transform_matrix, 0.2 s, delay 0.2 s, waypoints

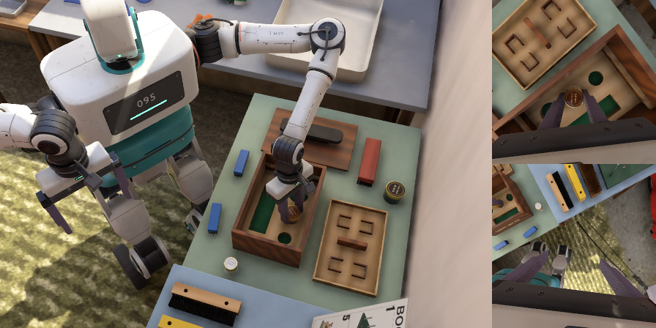R 299 -221 337, 0 0 -100, 0 -100 0, 128. L 446 222 45, 15 1 -99, 7 -100 0, 45. Base. Camera 890 -256 1190, -47 34 -81, 60 80 -2
right matrix: 1.000 0.000 0.001 0.299 0.000 -1.000 0.000 -0.221 0.001 0.000 -1.000 0.337; gripper: 0.128
left matrix: 0.987 0.067 0.149 0.446 0.067 -0.998 0.008 0.222 0.149 0.002 -0.989 0.045; gripper: 0.045
base: 0.000 0.000 0.000

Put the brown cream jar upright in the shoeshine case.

right matrix: 1.000 0.000 0.000 0.300 0.000 -1.000 0.000 -0.222 0.000 0.000 -1.000 0.337
left matrix: 0.986 0.067 0.149 0.446 0.068 -0.998 -0.003 0.221 0.149 0.013 -0.989 0.045; gripper: 0.054
base: 0.000 0.000 -0.001
